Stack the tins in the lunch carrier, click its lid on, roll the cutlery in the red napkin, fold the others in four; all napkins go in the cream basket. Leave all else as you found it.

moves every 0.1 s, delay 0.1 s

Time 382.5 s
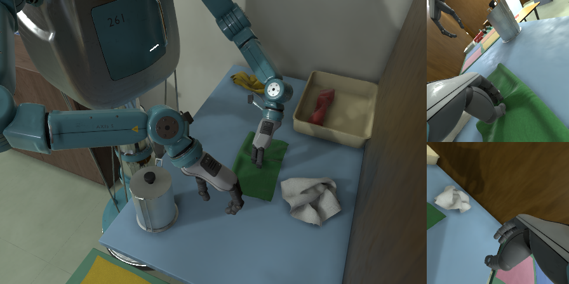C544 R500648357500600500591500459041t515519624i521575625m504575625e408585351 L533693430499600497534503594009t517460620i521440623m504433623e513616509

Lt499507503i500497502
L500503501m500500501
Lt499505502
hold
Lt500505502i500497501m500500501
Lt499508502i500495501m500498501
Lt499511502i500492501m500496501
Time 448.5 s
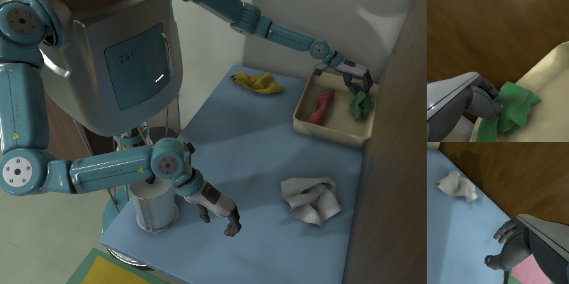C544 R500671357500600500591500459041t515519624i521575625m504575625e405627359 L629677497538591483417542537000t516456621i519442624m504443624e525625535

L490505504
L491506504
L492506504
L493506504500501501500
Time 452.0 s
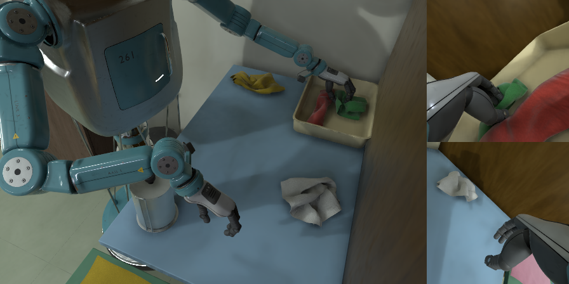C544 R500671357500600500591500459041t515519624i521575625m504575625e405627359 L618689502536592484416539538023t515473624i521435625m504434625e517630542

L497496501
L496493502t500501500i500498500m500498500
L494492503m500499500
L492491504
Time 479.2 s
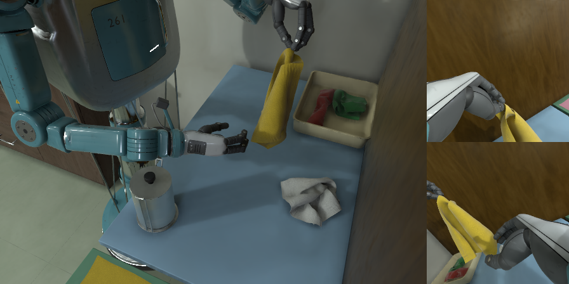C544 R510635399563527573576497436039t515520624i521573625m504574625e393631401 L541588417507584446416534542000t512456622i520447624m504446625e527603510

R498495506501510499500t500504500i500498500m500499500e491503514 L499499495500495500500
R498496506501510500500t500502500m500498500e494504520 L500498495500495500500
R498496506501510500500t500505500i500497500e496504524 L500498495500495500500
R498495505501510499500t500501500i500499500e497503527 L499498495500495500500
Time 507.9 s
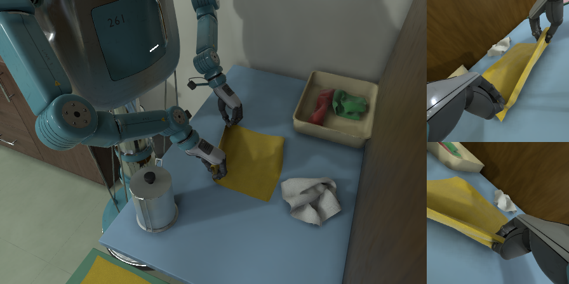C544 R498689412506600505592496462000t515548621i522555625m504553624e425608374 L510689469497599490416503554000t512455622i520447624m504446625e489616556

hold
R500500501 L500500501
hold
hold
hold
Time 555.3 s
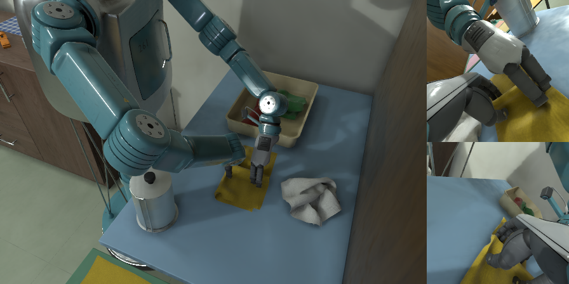C544 R512693418501600501530499595040t515522624i521576625m504579625e464603355 L531693412503600497528502596032t515472623i521427625m504424625e501618489

Rt500489500i500503500 Lt500516501m500497500
Rt500491500 Lt501513501i500499500m500499500
R499504499t500492500 Lt501511500
Rt500502500i500499500 Lt501497500m500501500
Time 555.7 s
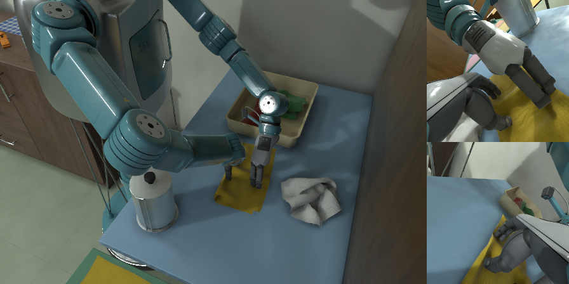C544 R512693419501600501530499595054t515512624i521582625m504581625e464603356 L531693412503600497528502596055t514488624i521418626m504418625e501618489

R499504499t501511500i500494500m500497500 Lt501485499i500506500m500504500
Rt501520498i500489499m500495499 Lt502473497i500512499m500507499
Rt502528496i500485498m500492499 Lt503466493i500518497m500509498
Rt502526494i500485497m500491498 Li500516497m500510498
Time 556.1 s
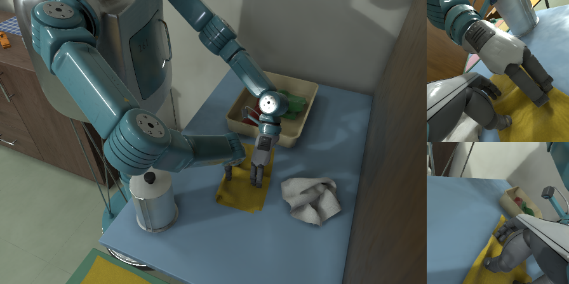C544 R512693418501600501530499595045t515518624i521577625m504579625e464603356 L531693413504600498528501596043t515480624i521423625m504422625e501618489

Rt501513497i500491498m500493499 L500504502t501490497i500508498
Rt500501500i500497500m500495500 Lt499503502i500501500m500504500
R499503499t499494503i500501501m500498501 L500504502t499507504i500498502m500502501
Rt499492504i500503502 Lt499508504i500496502m500500502
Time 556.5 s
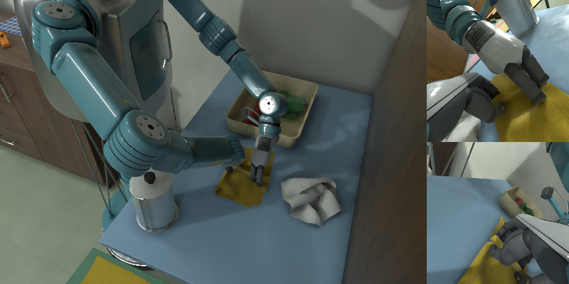C544 R512693419501600502530498595013t517539620i521564623m504569623e464604356 L531693413503600497528502596011t517460620i521437623m504432623e501618489

R499504499m500500502 Lt499506502m500500501
Rt499494502m500499501 L501505502t499504502i500496502m500501501
Lt499504502
Rt499494502i500502501 Lt499505502i500496502m500500501
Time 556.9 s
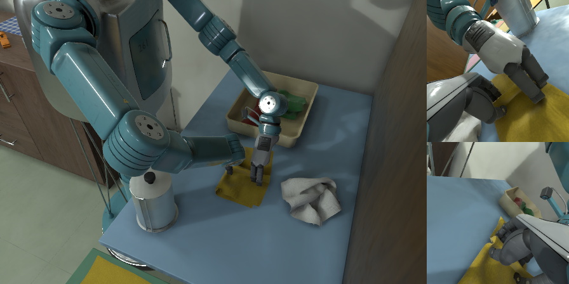C544 R512693419501600502530498595016t516535622i521565624m504568624e464604356 L531693412503600496528503596015t516464622i521436624m504433624e501618488

Rt499490502i500505501m500503501 Lt499510502i500493501m500496501
Rt499487502i500507501m500504501 Lt499512502
Rt499486502i500507501m500505501 L500505502t499514501i500492501m500494500
R499505498t500489502i500504501m500502501 Li501496501m500498500
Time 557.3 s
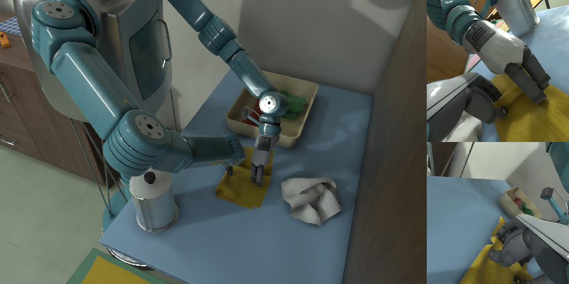C544 R512693419501600502530498595024t515531623i521569625m504570625e464604356 L531693412503600496528503596022t515468623i521432625m504430625e501618488

Rt500490502 Lt500511501i501497501
Rt500498501i501500500 L501505503t500503501i500499500m500500501
R499505498t500504499i500496499m500498499 L501505503500500500500t501493500i500503500m500502500
R499504499501499500500t501512497i500491498m500496498 Lt502483497i500509498m500505499
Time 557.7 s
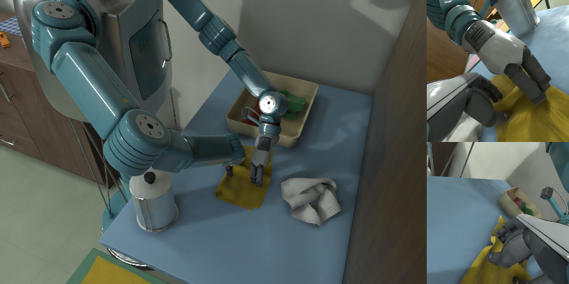C544 R512693419501600502530498595028t515528624i521570625m504571625e464603356 L531693412503600496528502596030t515475624i521430625m504429625e501618489

R499504499t502521493i499486496m500492497 L500505502t503474492i499516496m500508497
Rt503524492i499485496m500492498 L499505501500500501500t503475491i499516495m500508497
R499503499i500489497m500493499 Lt502483493i499511496m500507498
Ri500492497m500495499 L500503502500500500500i500509497
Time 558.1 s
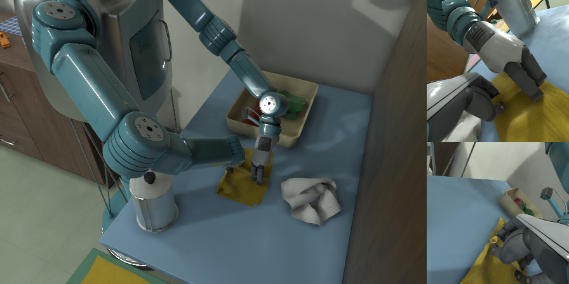C544 R512693418501600503529497596001t517545619i520559623m504563623e463604355 L531693413503600496528503596001t516455619i520441623m504438622e501618489

R500503500t501512495i500490497m500495499 Li500510497m500504500
R500504500i499489497 Lt502488496i500511497
R499504499500500500500t501513495m501496499 L500504501500500500500t501487495i500512496m500504499
Rt501514494i499488496m501495499 L500505501t501486495i500513496m500505499
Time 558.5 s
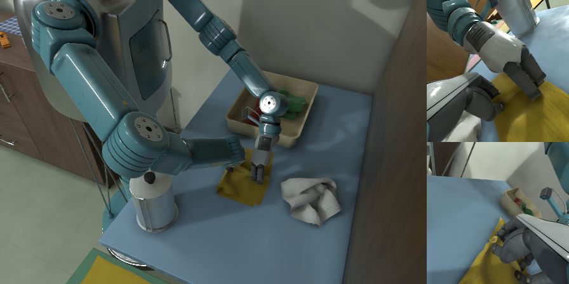C544 R512693419501600503529497596000t517545620i520559623m504561623e463605355 L531693413503600496528503596000t517455620i521441623m504439623e501619489

Rt502515494i500487496 Lt501486494i499514495
Rm500495499 Li499514495
R500504499500500500500m500495498 L500505502500500500500t501485493i499515495m501506498
R499505499t501516493i499486495m500494498 L500504502
Rt501517493
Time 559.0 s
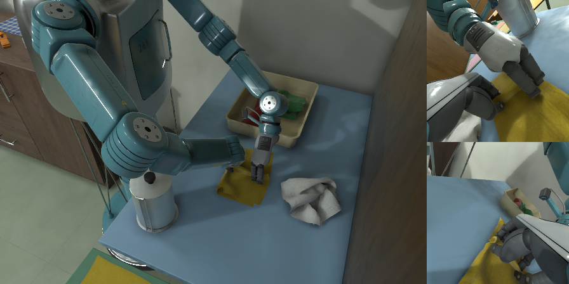C544 R512693419502600504529496596000t517544620i521559624m505559624e463605355 L531693413503600494528505596000t516455620i521441624m504441624e501619490

R499504499500500501500 Lt502484493i500516494
Ri500485494 Lt502483493
Rt502517492m500494498 Lm500506498
hold
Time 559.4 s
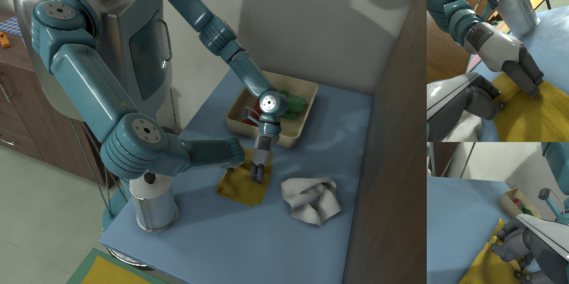C544 R512693418501600504529496595000t517545621i521559624m504559624e462605355 L531693412503600494528505596000t517455621i522441625m505441624e501619490

Lt501483492
Rt501518492i499484494m500494497 Lm500507497
Lt501482492i498517494
R499504500
R499503500m500493497 L500503502i498517493
R499501500 L500501502i498518493m500507497
R499497500500500500500i499483493 L501498501
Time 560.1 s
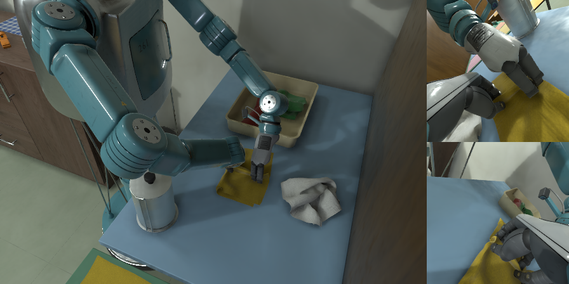C544 R512693418501600504529496596000t517545621i521560625m504558624e462605355 L531693413502600495528505596000t517455621i521440625m505441624e501620491

R500493500 L501494501501500500500t502481491e507496506
R500490501t502518491 L501490501m500507497e510494508
R500489501i500482493 L500488501e509495509
R500489501 L500488501i500519492e508495508
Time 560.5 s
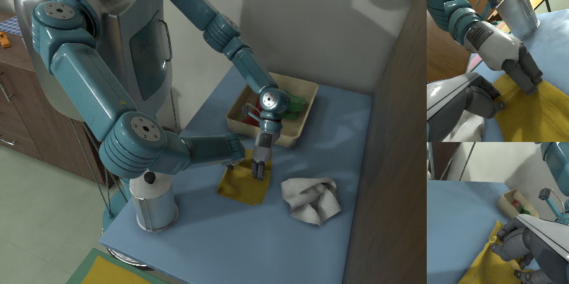C544 R512689419501600504530496595000t517545621i520560625m504557624e462602354 L532689413503600495528504596000t516455622i520440625m504442624e505618494

R500488501 L500488501501500500500e509494507
R501486501501501500500 L501486501e511491507
R502482502t501519491 L502483502m500508497e512489509
R503478504501502499500 L503479503501501500500e511488510
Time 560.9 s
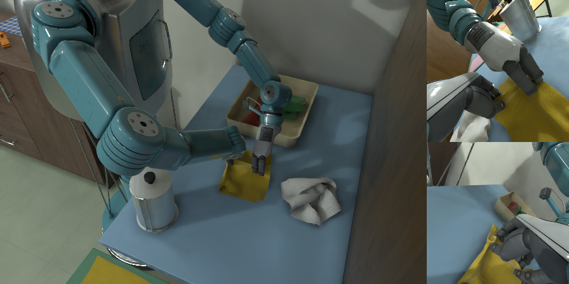C544 R512683419501600505530495595000t517545621i521560625m504557624e462598352 L532683414503600496528503596000t517455622i522441625m504442624e509614498

R504476505502502499500 L503476504
R504475505502503500500 L503474504501501499500t501480490
R504473505502503500500 L504473504
R505473506502503499500 L504473504501500499500
